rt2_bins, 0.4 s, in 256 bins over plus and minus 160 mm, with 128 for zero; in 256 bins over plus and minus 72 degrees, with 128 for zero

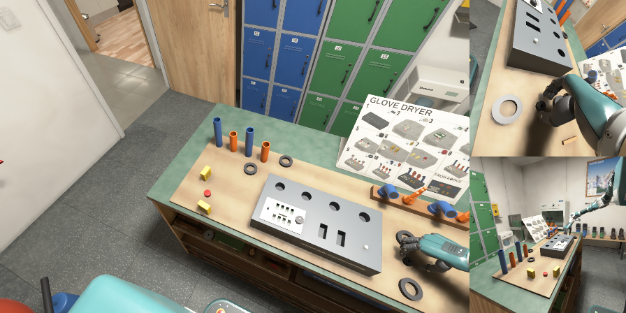R 467 -400 48, 0 0 -100, 49 87 0, 34, tips 14 22 125, 23 71 126, 6 71 125, -10 40 66, -21 39 60. Base. Camera 121 24 732, 56 25 -79, 40 -92 0

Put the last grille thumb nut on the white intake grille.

0 128 127 118 127 128 128 201 129 135 128 128 121 128 128 122 128 128 128 128 128 128 128 128 128 128
